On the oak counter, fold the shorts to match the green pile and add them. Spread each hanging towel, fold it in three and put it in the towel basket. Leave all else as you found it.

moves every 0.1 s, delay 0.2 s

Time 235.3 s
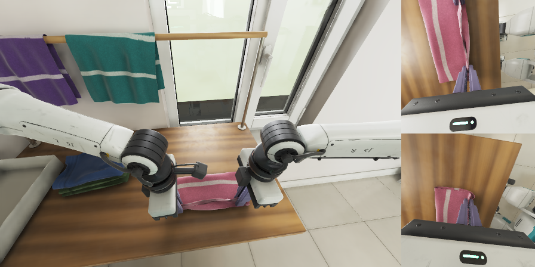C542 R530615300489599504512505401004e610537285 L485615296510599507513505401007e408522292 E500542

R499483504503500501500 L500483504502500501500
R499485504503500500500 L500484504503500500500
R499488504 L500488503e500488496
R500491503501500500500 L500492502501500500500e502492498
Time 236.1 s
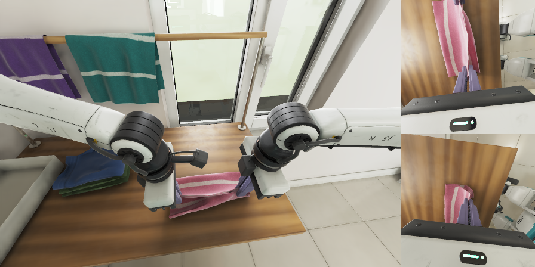C542 R529606303488599509512510401003e611533284 L485606298509599511513510401007e407516290 E500542

R500503499501500500500 L500503498502500501500
R500506497503500500500 L501506496503499501500
R501509495504500501500 L501509494504499500500
R501511494505500501500 L501511493505500500500
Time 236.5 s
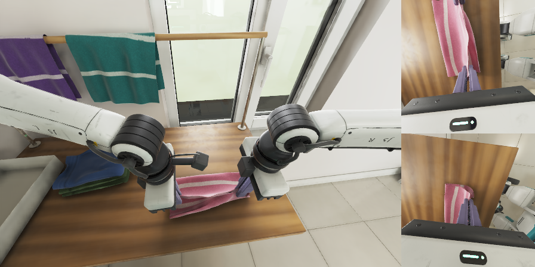C542 R529608302488599512512513402003e611534284 L485608297508599515514513402007e409516291 E500542

R501510495506500501500 L501510493505500501500
R501507495505500501510 L501507494505500501510
R501504495504501500506 L500504495504500500500
R500501497503501500515 L500501497503500500511
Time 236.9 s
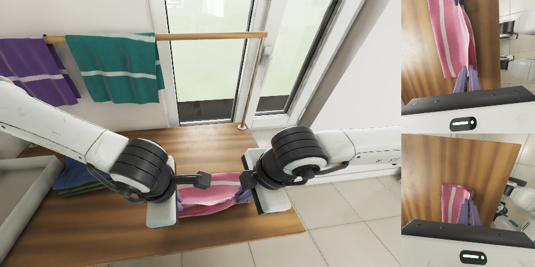C542 R530612300487597519511520403003e613536282 L485612295508597522513520403007e412517293 E500542

R500500497502500500500 L500500498
R501500497501500500521 L501500497501500501517
R501500495e499495500 L501500495
R501499493499500499521e499496501 L501499493499500500506
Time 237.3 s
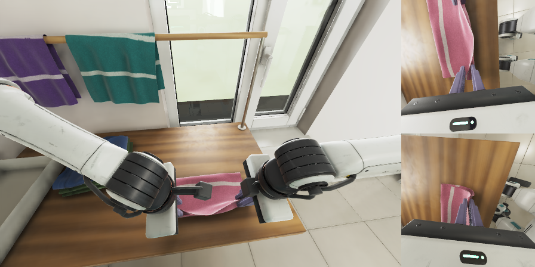C542 R530612298487597522511524403009e613537282 L486612293507597525513524404024e414517293 E500542

R501498492498500499500e498497501 L500498491498500501500
R502498492497500499506e499498500 L500497491497500501506
R503496492496500498500 L499496491496500501500
R503494492495500498506 L497495492494500501506
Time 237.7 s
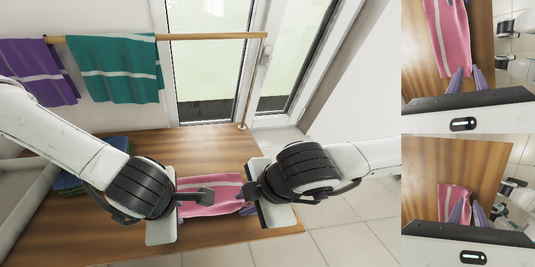C542 R531611295488597520511521403036e613535282 L486611290506597522513521403036e415516293 E500542

R504493493495499498500 L497493493494500500500
R504493495495499498500 L498493495494500500500
R503493500495500498500 L498493499495500501500
R502494504496500498500 L498494503496500501500
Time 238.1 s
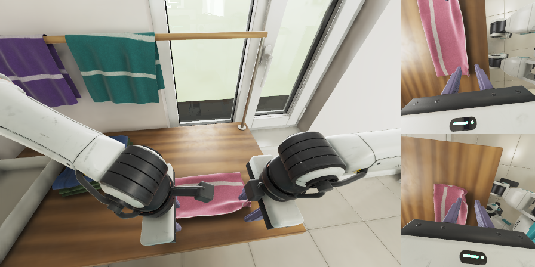C542 R532608292491599512512513402042e613533282 L485608287506599514513513402042e412515292 E500542

R501495507497500498500 L497496507497500501500
R500496508498500499500 L496496509497500501500e496497497
R500497507498500499500 L497497508
R501498506 L498498506
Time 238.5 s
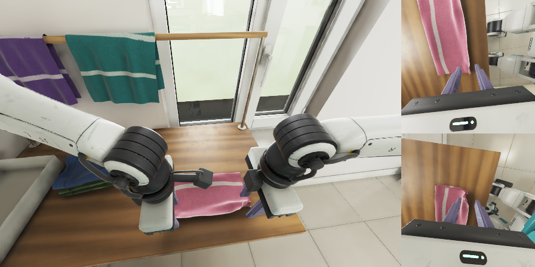C542 R533606295494600507513508401042e612531283 L483606289504600508513508401042e410514291 E500542

hold
L500500501
hold
L500500500
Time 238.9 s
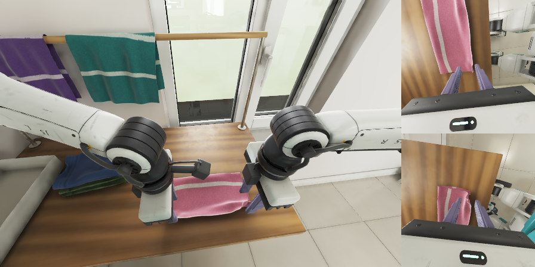C542 R533605296494600506513507401042e611531283 L483606291504600508513507401042e409514290 E500542

R500501500500500500504 L500500500499500500504
R499503501 L500503501
R499505503500500500506 L500506502500500500506
R498509505499500500500 L499509502500500500500
R497512505 L499512502
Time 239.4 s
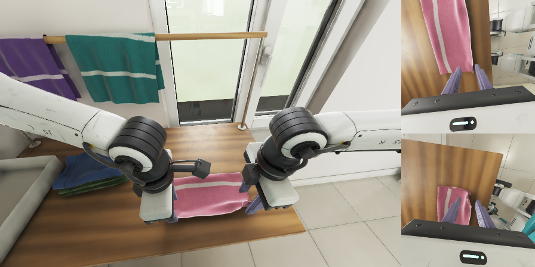C542 R533607297494600506512507401048e611532284 L483607291504600507513507401048e409515291 E500542

R497513504 L500513503
R499512503 L500512502499500499500
R500511501 L500510501
R499509501500500501503 L500509500500500500503
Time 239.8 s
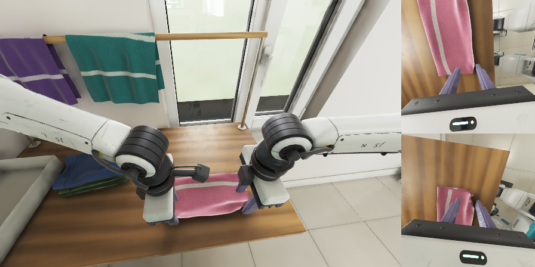C542 R532612299494600505512506401048e609535285 L483612292504600506513506401048e409519292 E500542

R500509500 L500509500
R500509500500500500500 L500509500
R500507500 L500507500
R500504500 L500504500
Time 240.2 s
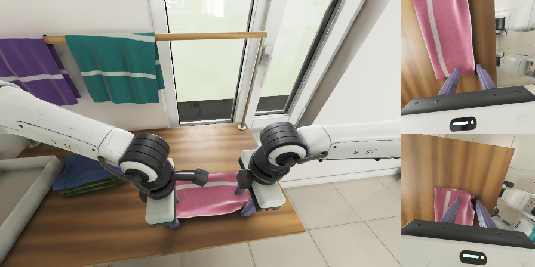C542 R532616299494600505513506401051e609537285 L483616292504600506513506401051e410521293 E500542

hold
R500502500
L500503500
hold
R500502500500500500494 L500503500500500500494
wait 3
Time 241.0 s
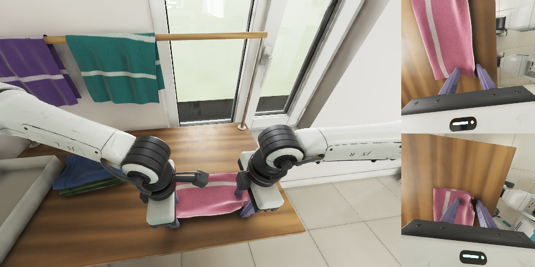C542 R532617299494600505513506401051e609537286 L483617293504600506513506401051e410522293 E500542

hold
hold
hold
hold
hold
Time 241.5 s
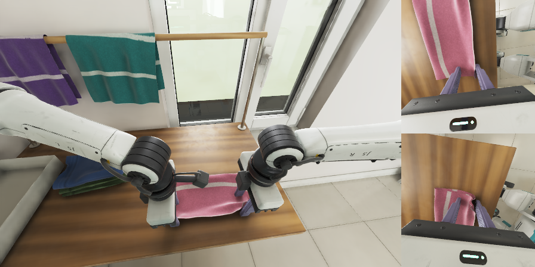C542 R532617299494600505513506401045e609537286 L483617292504600506513506401045e410522293 E500542

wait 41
R500502500500500500493 L500503501500500499493
R500502501
R500502503500500500490 L499503503501500500490
R500502504 L499503503
R500502503501500500493 L499503503500500500492
R500502503 L499503504501500500500
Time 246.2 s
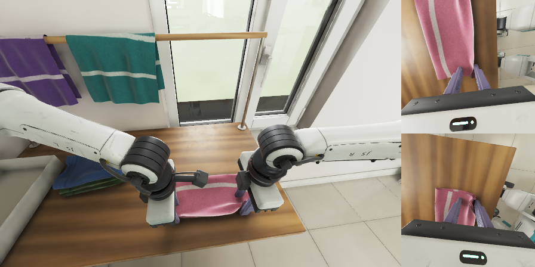C542 R531617300494600506513506401035e609537286 L483617293504600507512507401036e410522293 E500542

R500502502501500501495 L499503503501500500496
R500502503 L499503504
R500502503501500500495 L499503503501499500494
R500502503 L499503503
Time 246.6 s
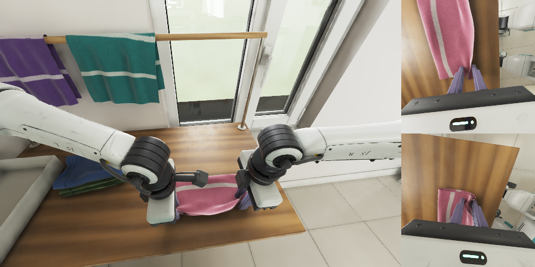C542 R531617301493599508512508401023e609538286 L482617294504599509512508401024e410521293 E500542

R500502502501500500494 L499503502501500501494
R500502504502500500500 L499503503502500501500
R500502503502500500493 L499503503502500500493
R500502503503500500493e500498500 L499503503502500500493
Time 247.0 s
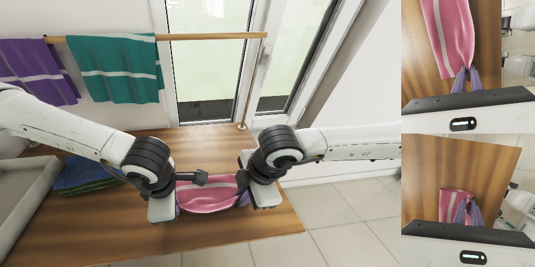C542 R531617302493599510512511401013e609538286 L482617296504599511513511401013e411521293 E500542

R500503503503501501500e501498499 L498503503503500501500e503498501
R500503503504501501500 L498503504504500501500e504496501
R500503503504500500500 L499503504504499500500
R500502503503500500490 L499503502503499500490
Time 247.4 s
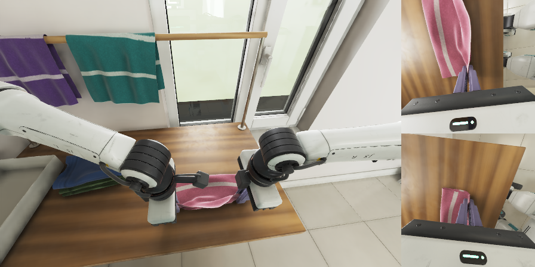C542 R531617303492599515512515402005e610537285 L482617297503599516512515402006e412520294 E500542

R501503502 L499503502502500501500
hold
hold
hold
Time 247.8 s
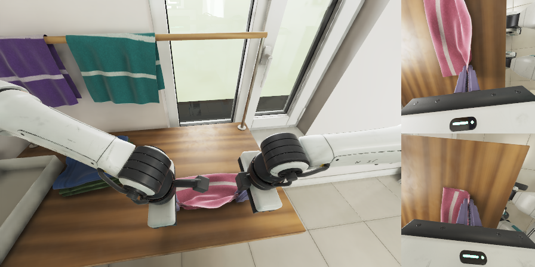C542 R531617304492598518512519403004e610537285 L482617297503598520513520403004e413520294 E500542

hold
R501499502501500500500 L498499502
R501494503 L498494503501500500500
R501486504501501500500 L499487504502500500500
R501481504502501500500 L499481504502500500500
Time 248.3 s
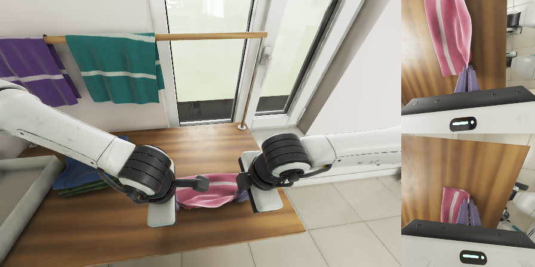C542 R531615304492598519512520403004e610536285 L482616298503598521513520403003e412519293 E500542

R500479504502500500500 L499479504502500500500
R500480504502500500500 L499480504
R501484503502500500500 L499485504501500500500
R500489502 L500489503501500500500
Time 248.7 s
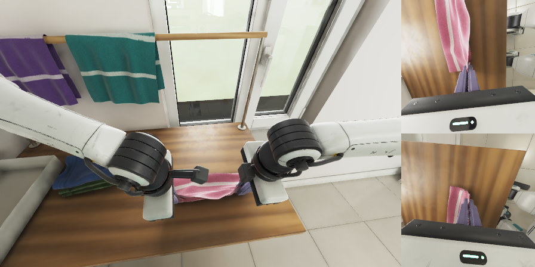C542 R531607306491597522511523403004e611532284 L482607300503597523513523404003e410514290 E500542

R500495501
hold
L500500500
hold
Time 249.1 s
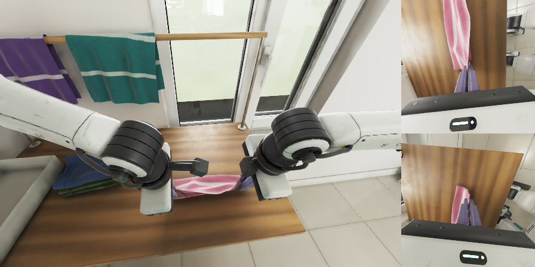C542 R531604306491597523511524404004e611531283 L482604300503597524513524404003e409513290 E500542

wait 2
R500494504501500500500 L499494503501500500500
R500486508502500500500 L498486507502500500500
R499478512503500500500 L498478510503500500500e496485491
R499473516504500500500 L497473512504500501500e496483490
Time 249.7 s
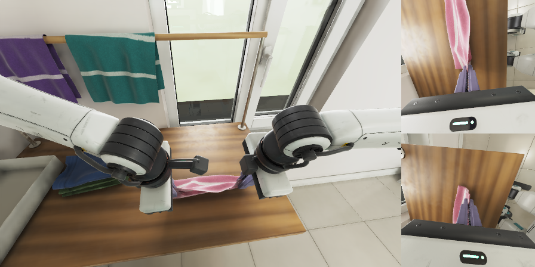C542 R531601308491597524511525404004e611530283 L481601302504597526513525404003e408511289 E500542

R499471519504500500500 L497472513504500501500
R500473519503500501500 L498473513503499501500
R502477520502499501500e502489496 L501476511502498502500
R505479522503497501500 L506479510502496502500
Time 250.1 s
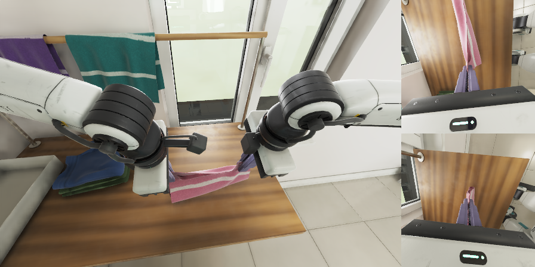C542 R530588316490595529511530405004e611525282 L481589307503595531513530406003e406505284 E500542

R509481525503494501500 L511482511503493502500
R513481529502492501500 L516481513503491502500
R517481531503490501500 L521481514502490501500
R518482532503489500500 L523482514502488501500
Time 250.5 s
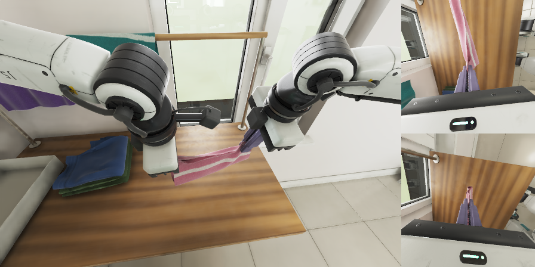C542 R534578328484594531521534408004e613523280 L487578313496594534523534409003e414500285 E500542

R519483532503488500500 L525483514503487501500
R520483532503487500500 L526483514503487501500
R520485530504488500500 L526485513503487501500e539490499
R518486527504489500500 L525487511503488500500
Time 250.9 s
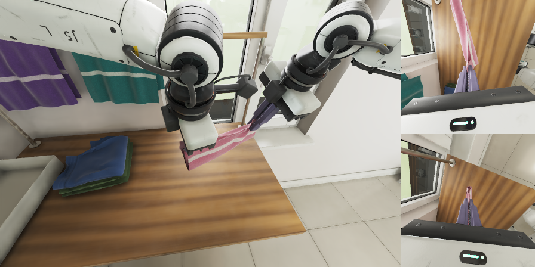C542 R542570342477593530538537415004e616524277 L498570320488593536539538416003e430495287 E500542

R516489524503490500500 L522489510503489500500
R514491520502491500500 L518491508502491500500
R510494515502493499500 L513494506501493500500
R507496509502496499500 L508497503501495500500
